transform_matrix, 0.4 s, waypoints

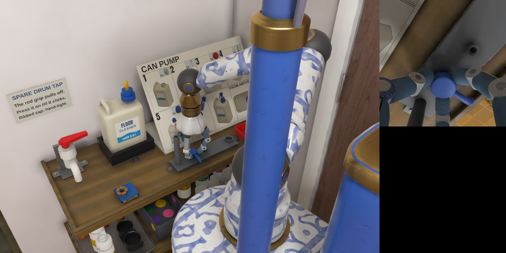R 419 -110 37, 1 0 -100, -100 -2 -1, 26, tips 0 -20 147, 19 10 148, -19 11 148. Base. Camera -275 437 781, 64 -50 -59, -63 -77 -3
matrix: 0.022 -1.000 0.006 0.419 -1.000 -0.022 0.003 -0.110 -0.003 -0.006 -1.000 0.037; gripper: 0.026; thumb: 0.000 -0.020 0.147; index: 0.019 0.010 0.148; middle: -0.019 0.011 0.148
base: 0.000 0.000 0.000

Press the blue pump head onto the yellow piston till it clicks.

matrix: 0.022 -1.000 0.005 0.419 -1.000 -0.022 0.003 -0.111 -0.003 -0.005 -1.000 0.036; gripper: 0.010; thumb: 0.000 -0.010 0.142; index: 0.006 0.003 0.141; middle: -0.005 0.003 0.140
